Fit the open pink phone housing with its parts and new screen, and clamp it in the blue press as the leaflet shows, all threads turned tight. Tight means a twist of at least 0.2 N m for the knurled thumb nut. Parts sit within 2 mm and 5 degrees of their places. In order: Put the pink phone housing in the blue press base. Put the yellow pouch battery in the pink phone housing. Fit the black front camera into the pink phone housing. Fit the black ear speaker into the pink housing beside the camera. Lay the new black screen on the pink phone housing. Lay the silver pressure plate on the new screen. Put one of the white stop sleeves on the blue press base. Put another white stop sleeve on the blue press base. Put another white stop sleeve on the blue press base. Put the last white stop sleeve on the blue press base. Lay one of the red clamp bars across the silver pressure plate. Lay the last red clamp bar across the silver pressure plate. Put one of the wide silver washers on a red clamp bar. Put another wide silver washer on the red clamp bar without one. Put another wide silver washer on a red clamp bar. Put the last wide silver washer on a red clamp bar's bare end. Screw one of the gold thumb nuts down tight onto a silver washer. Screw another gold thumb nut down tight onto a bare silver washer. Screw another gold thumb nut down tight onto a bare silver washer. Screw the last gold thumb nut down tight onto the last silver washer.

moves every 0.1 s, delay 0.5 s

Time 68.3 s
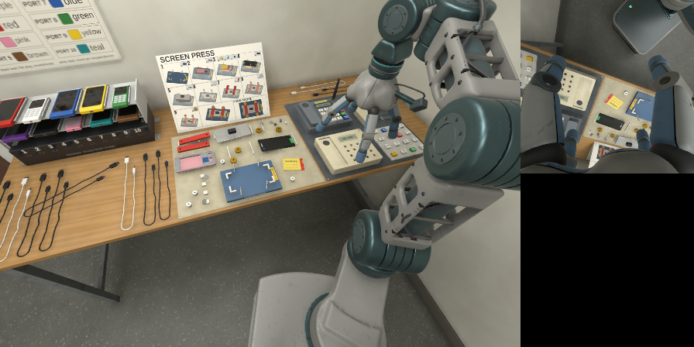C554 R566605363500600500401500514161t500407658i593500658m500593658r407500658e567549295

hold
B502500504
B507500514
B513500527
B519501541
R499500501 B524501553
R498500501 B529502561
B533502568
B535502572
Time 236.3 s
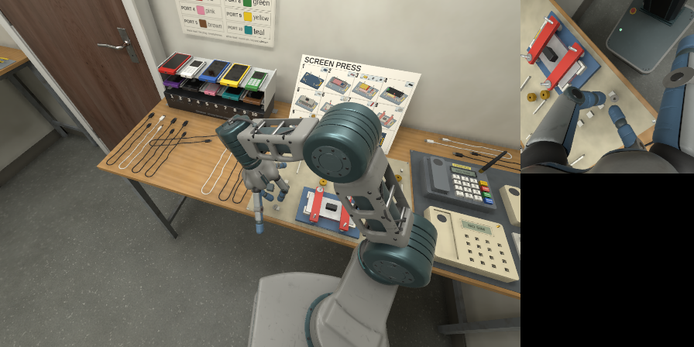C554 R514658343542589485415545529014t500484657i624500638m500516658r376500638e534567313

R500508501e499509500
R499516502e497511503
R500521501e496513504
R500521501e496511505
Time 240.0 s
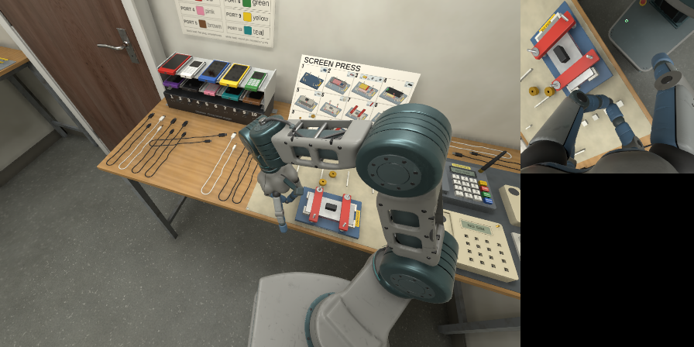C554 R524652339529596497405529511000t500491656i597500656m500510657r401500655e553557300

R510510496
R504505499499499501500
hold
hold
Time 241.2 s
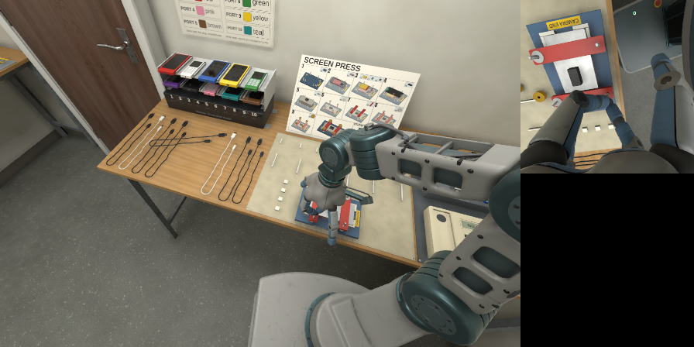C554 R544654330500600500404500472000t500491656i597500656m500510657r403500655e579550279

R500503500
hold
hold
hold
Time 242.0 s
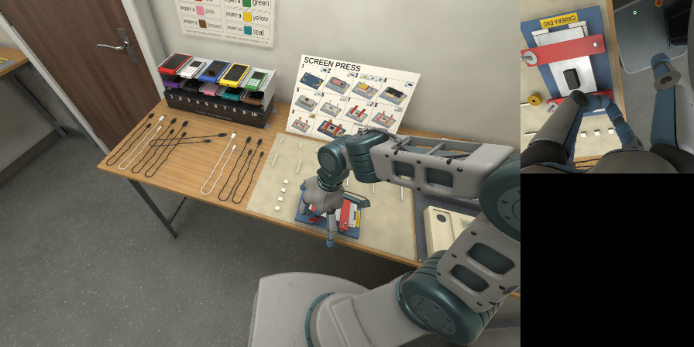C554 R544658330500600500404500472000t500491656i597500656m500510657r403500655e578551281

Ri514500490r482500487
Ri510500492r489500491
Ri507500494r494500495
hold
R500496500
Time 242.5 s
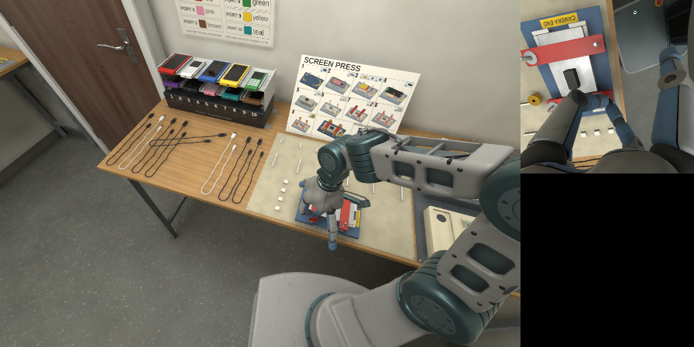C554 R544658330500600500404500472005t500488657i611500649m500511656r391500649e578551281

R500489500
R500488500i501500499
R500493500
R500498500500500499500
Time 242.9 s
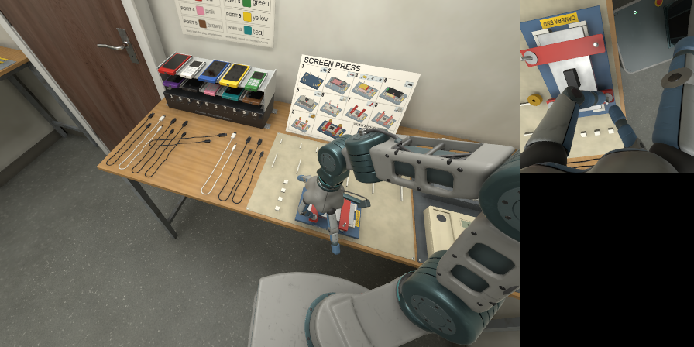C554 R544658330500600500404500472015t500483657i622500640m500517658r377500638e578551281

R500500500
hold
R501500501
R505496504500501500500
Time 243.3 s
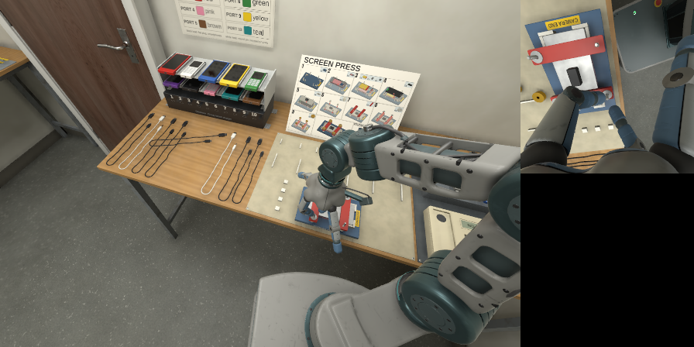C554 R544654330500600500404500472015t500483657i624500638m500517658r376500638e579550279

R511492509500502500500t500501500
R521490517500506500500
R531492525500511500500
R540494532500517500500
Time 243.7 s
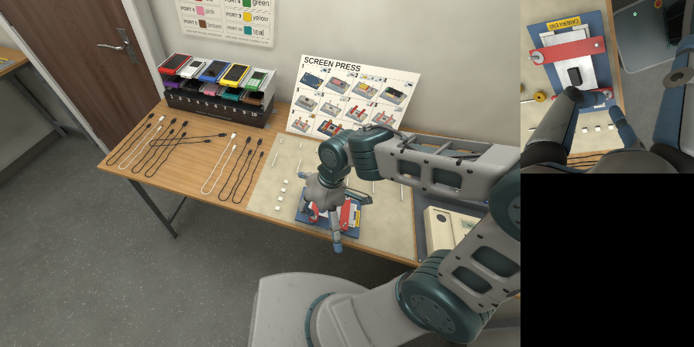C554 R544654330501600500404501472015t500483657i624500638m500517658r376500638e579550279

R546495537500520500500
R549497539500522500500
R550499540500522500500e509510524
R550500540501523500500e511512526
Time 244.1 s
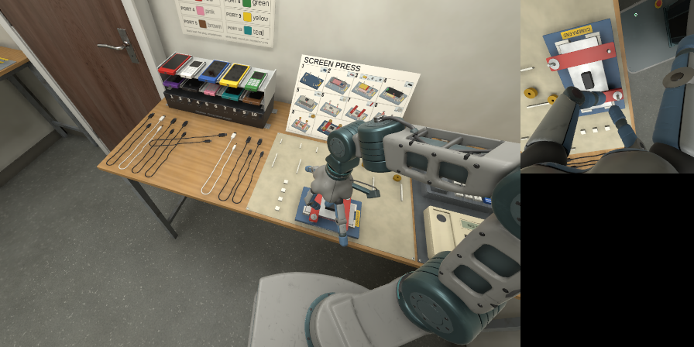C554 R551651335500600500403500478015t500484657i624500638m500517658r376500638e580550279

R551501540501524499500e512513529
R550502540501523499500e513514533
R549504541501523499500e515517534
R549505540501523500500
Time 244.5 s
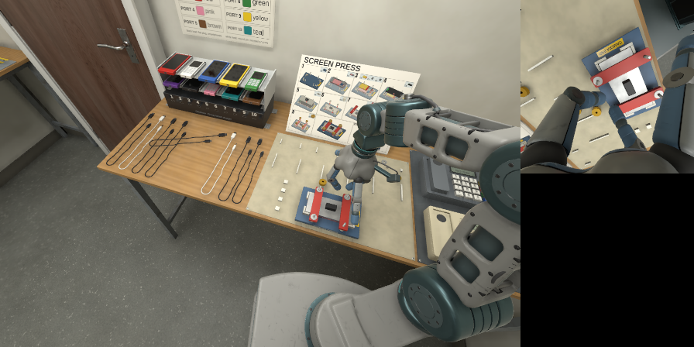C554 R570649350500600499400500507015t500484657i624500638m500517658r376500638e582552286

R549507540501523500500
R547509540501521499500
R544511538501519499500
R538513532501516499500
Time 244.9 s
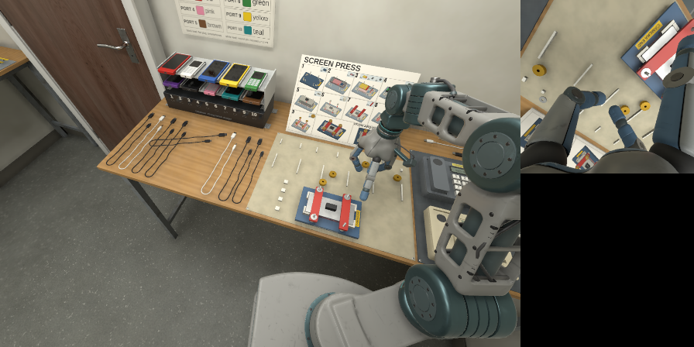C554 R591650367500600499408500539015t500484657i624500638m500517658r376500638e588557298

R530515525501512499500
R519516517501506499500
R510514510
R503509505
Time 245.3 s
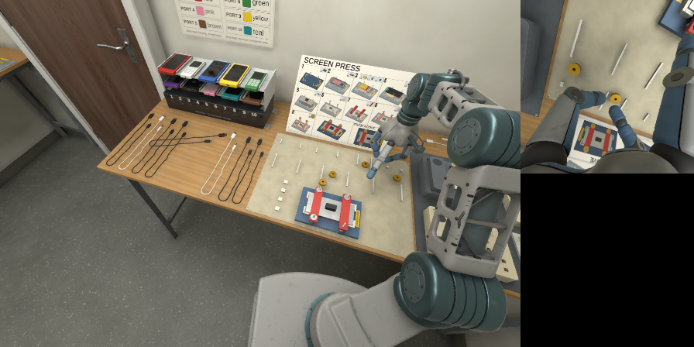C554 R611653383499600499425500566015t500484657i624500638m500517658r376500638e595567314

hold
hold
hold
hold
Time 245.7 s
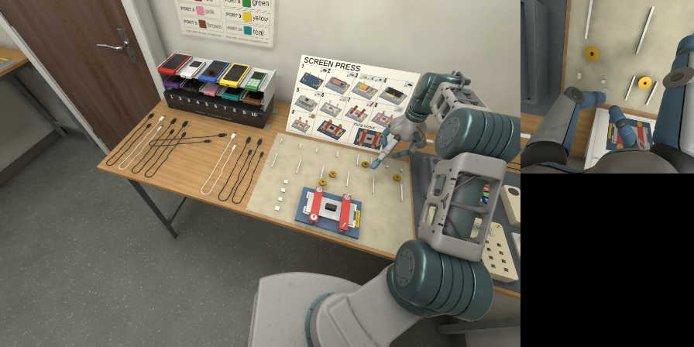C554 R623659392499600499435500576015t500484657i624500638m500517658r376500638e601576325

R500508500
R501516500
R501521500
R500520500
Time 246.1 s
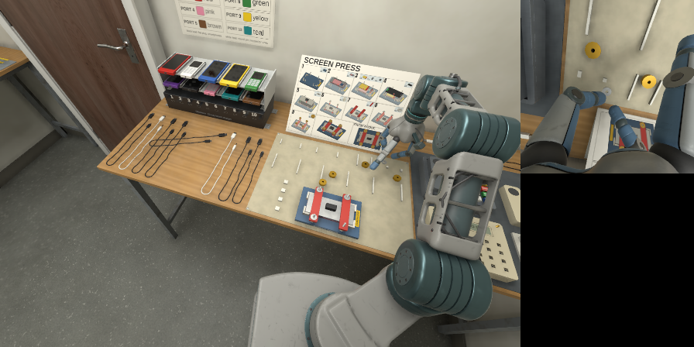C554 R623660393500600500435500576015t500484657i624500638m500517658r376500638e601578327

R500516499
R500510500
hold
hold
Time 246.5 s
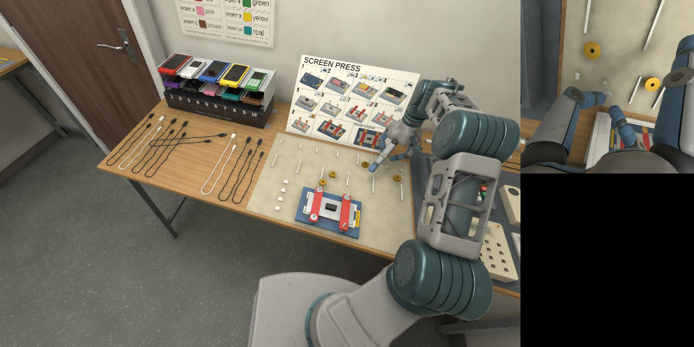C554 R624665393500600500435500576015t500484657i624500638m500517658r376500638e601579327

R500501500t500505500m500495500
hold
Rt500505500m500495500
Rt500505500m500495500
